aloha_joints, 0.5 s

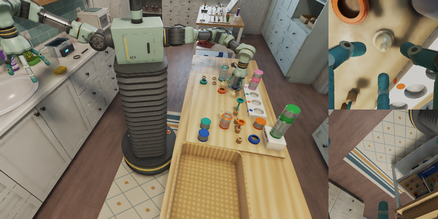R joints 6 118 10 107 -99 118 70, 321 -468 393, 0 0 -100, 0 100 0, 142, tips 0 -82 147, 71 41 147, -71 41 147. L joints 109 124 -111 110 -136 108 82, 138 624 91, 0 0 -100, -63 77 0, 53, tips 0 34 147, 30 -17 147, -30 -17 147. Torso joints 431. Base. Camera 1047 31 780, -73 8 -68, 12 99 0
[1.910, 2.163, -1.939, 1.912, -2.382, 1.893, 1.435, 0.37, 0.000, 0.034, 0.147, 0.030, -0.017, 0.147, -0.030, -0.017, 0.147, 0.097, 2.053, 0.182, 1.866, -1.724, 2.068, 1.219, 1.00, 0.000, -0.082, 0.147, 0.071, 0.041, 0.147, -0.071, 0.041, 0.147, 0.431, 0.000, 0.000, 0.000]

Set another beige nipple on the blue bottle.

[1.959, 2.174, -2.014, 1.891, -2.400, 1.850, 1.442, 0.27, 0.000, 0.029, 0.146, 0.025, -0.015, 0.146, -0.025, -0.014, 0.146, 0.096, 2.052, 0.182, 1.867, -1.725, 2.068, 1.221, 1.00, 0.000, -0.082, 0.147, 0.071, 0.041, 0.147, -0.071, 0.041, 0.147, 0.431, 0.000, 0.000, 0.000]
